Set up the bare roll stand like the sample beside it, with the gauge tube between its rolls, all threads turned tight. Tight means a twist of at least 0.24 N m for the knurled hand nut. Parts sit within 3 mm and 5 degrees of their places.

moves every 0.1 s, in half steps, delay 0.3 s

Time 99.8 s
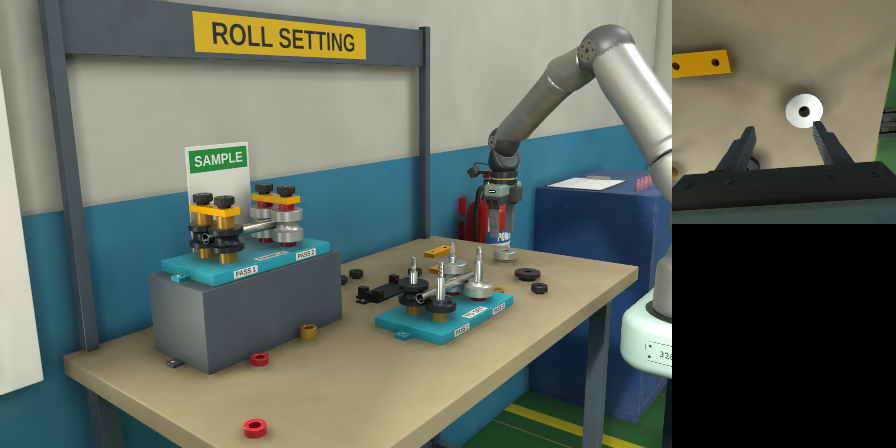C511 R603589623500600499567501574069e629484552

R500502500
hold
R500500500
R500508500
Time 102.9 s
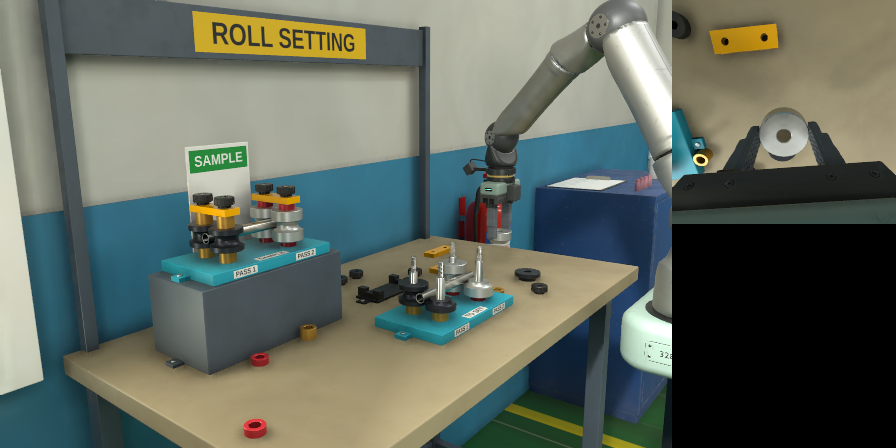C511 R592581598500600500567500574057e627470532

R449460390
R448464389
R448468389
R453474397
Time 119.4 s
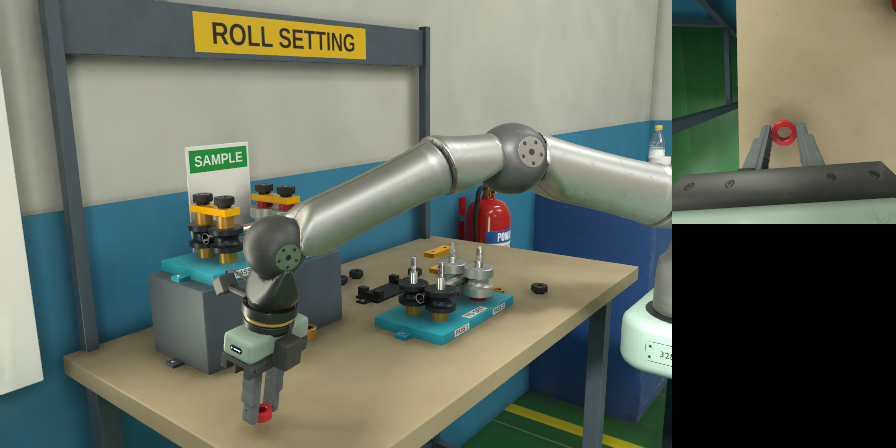C511 R473597433485598510557500582029e561515464

R579460587501504497500
R579460587501504497500e564416556
R582462588499504498500e568424554
R582464588499504498500e572430546
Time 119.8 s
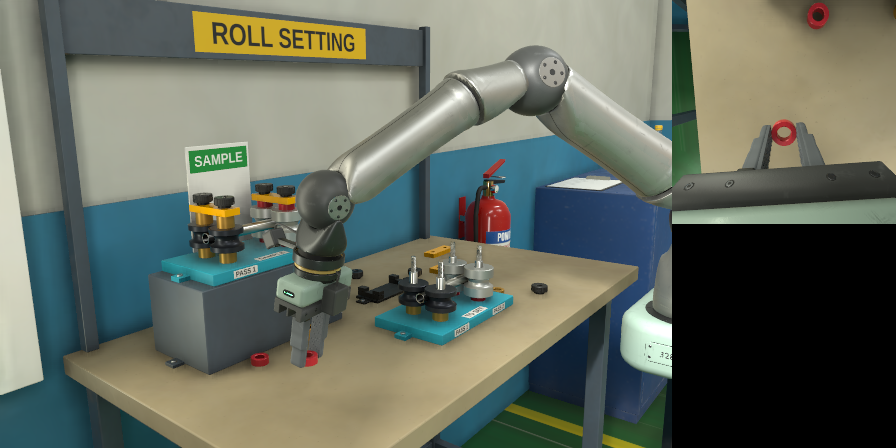C511 R489587452485598510559501581029e574490477

R581466586502504499500e575438540
R579466587502504499500
R580468589
R583468589499504498500
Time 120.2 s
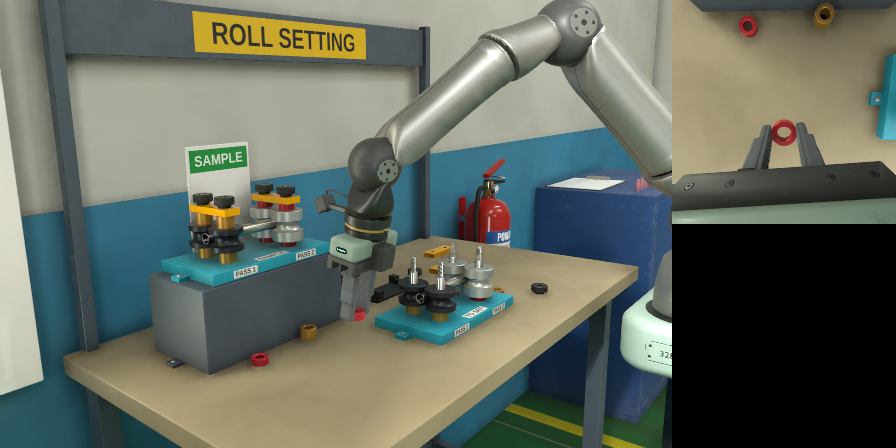C511 R507578472486598510561501579029e590474488

R580470589499506498500
R580472589
R580474589502504499500
R583474589502504499500
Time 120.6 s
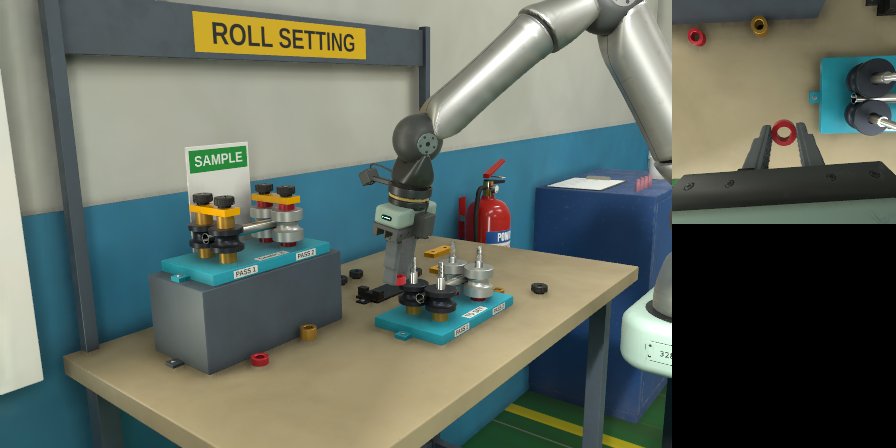C511 R525571492486598510564501577029e608463494

R583476589500504500500
R581480590500504500500
R581486590
R582492588501502497500
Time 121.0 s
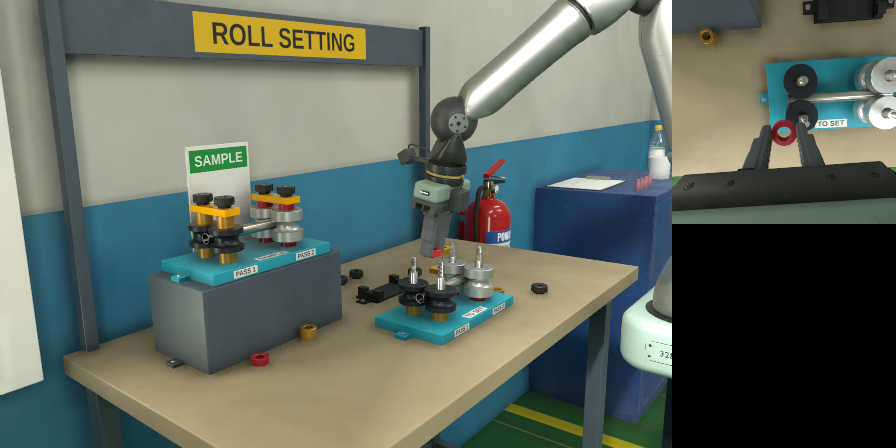C511 R543566512486598511566501575029e625458493

R576502582
R564514571
R542526547
R522530524
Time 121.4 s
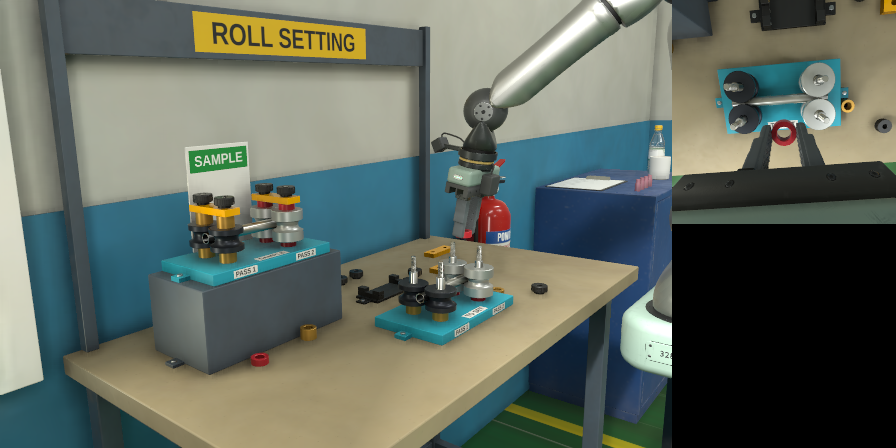C511 R559564529487599511567501574029e634456492

R509520511
hold
hold
hold
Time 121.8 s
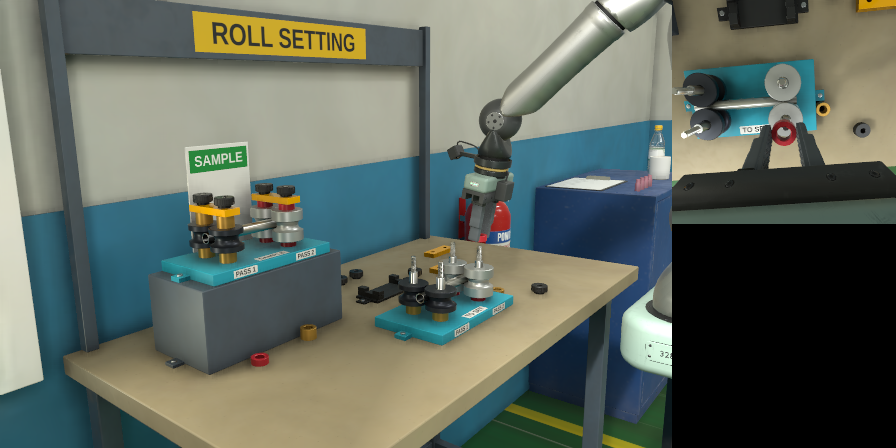C511 R567570539487599511567500574029e635456494

hold
R499500498
hold
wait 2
R498510501501500502500
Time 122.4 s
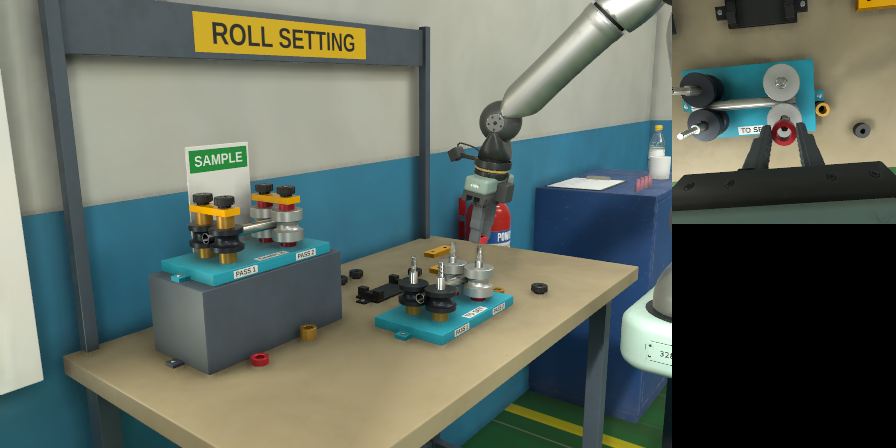C511 R567570538487599511567500574029e634456494

R498522501
R500532500
R500536500
R500534500
R500528500
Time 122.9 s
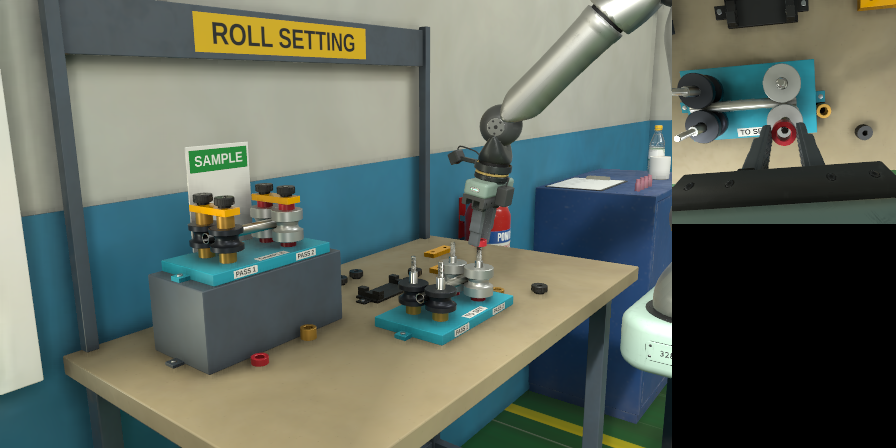C511 R566573539487598512567500574029e632457495

R500524500e490506518
R500520500
R499514498
R499504498
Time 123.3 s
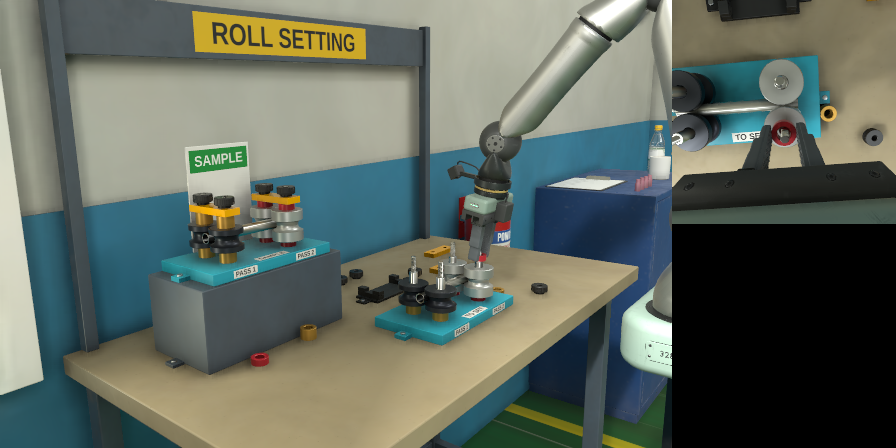C511 R567580539487598512567500574029e628458499

hold
hold
R499500498500502500510
R499500498500502500509
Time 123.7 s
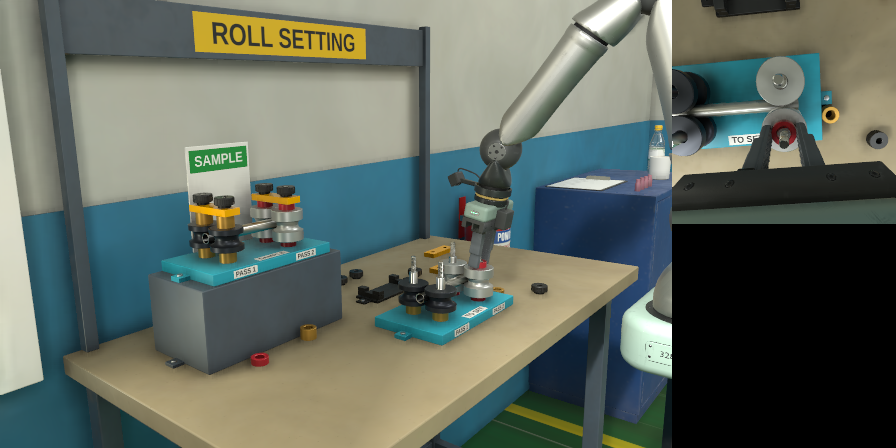C511 R567582539487598512567500574029e628458500

hold
hold
R501488502500496500500
R501468502499492498500
R503450505500480496500
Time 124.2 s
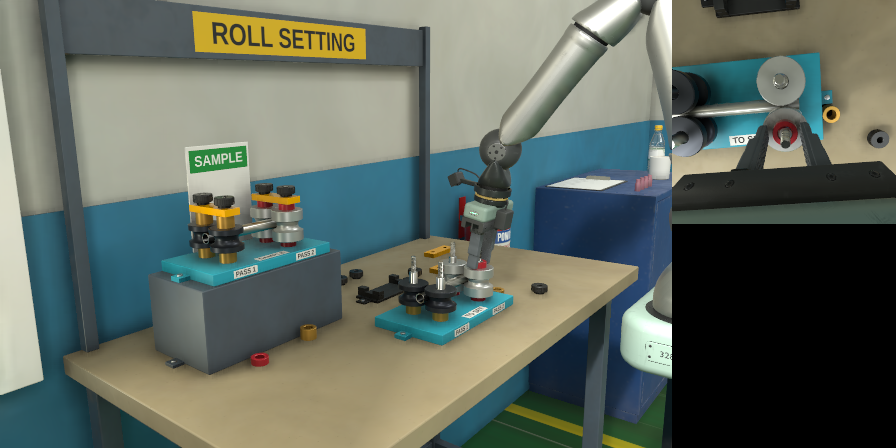C511 R566582538487598512568500574038e627458500

R508442509502460492500
R514444515504448491500
R521456522501444490500
R528476529501442490500
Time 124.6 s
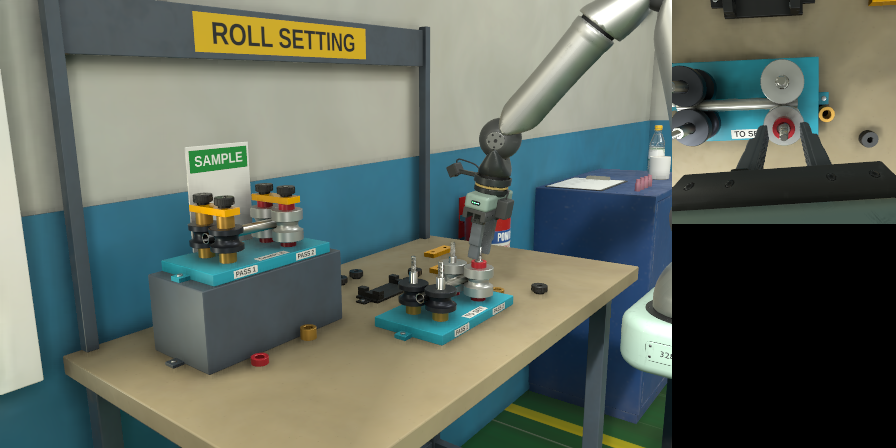C511 R567576539487599511561499579038e631457497

R533496536501442490500
R531514534501442490500
R527530531499442491500
R523540525499442491503
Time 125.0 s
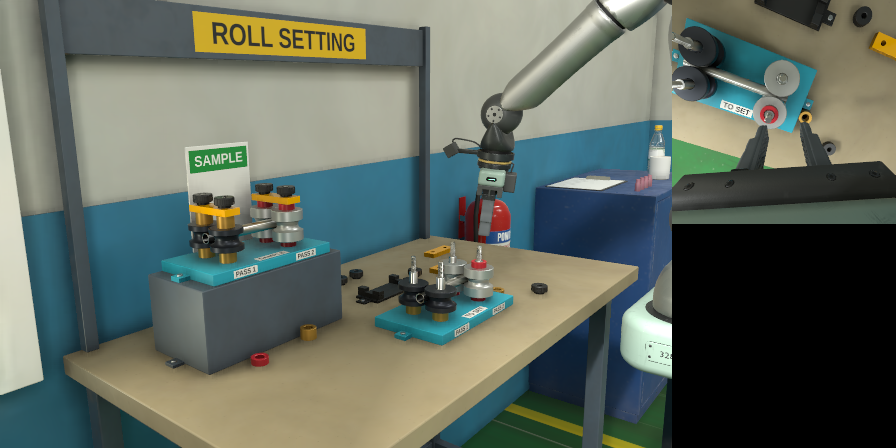C511 R572566545491599508518494598038e636456495

R517546520500444493500
R514550515498442494500
R511550510498442494500
R509556506498446494500e479516549
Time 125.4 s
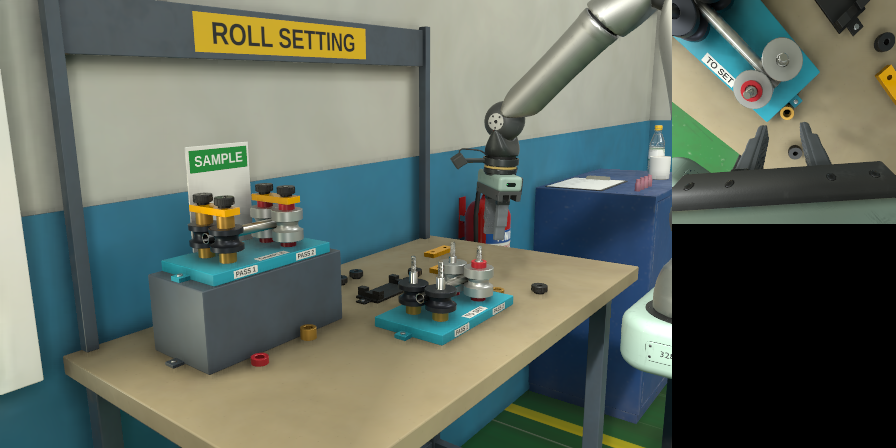C511 R578573551495600504473495596041e631458502

R508564505497450495500
R505562504498462497500
R501550502499482498500
R500534500500494500500
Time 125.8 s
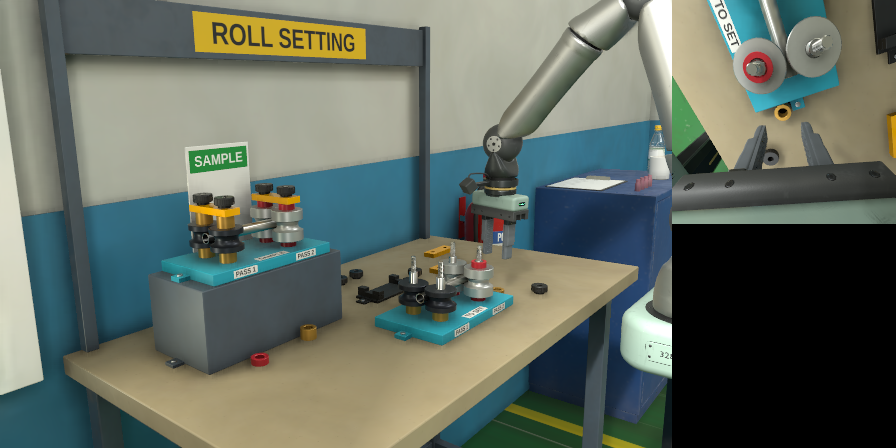C511 R580585553499600501436499577041e626461513

hold
hold
hold
R500500500
